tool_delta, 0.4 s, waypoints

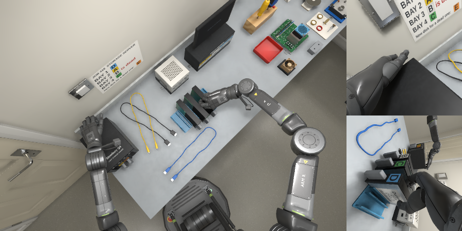R 167 970 310, -44 80 42, -74 -6 -67, 34, tips 15 23 124, 23 72 125, 6 71 125, -10 40 66, -22 39 59. L -348 962 162, -4 94 33, 51 30 -81, 0, tips 65 -96 80, 23 -80 105, 5 -84 111, -13 -78 106, -32 -69 91. Base. Camera 1069, 0 97 23, 100 0 0

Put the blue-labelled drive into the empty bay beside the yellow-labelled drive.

R499503502500500500493t500505500i500496500m500501500r500500500l501500499 L501500499501501501500t500500500i500500500m500501500r500501500l500500500 B500501500
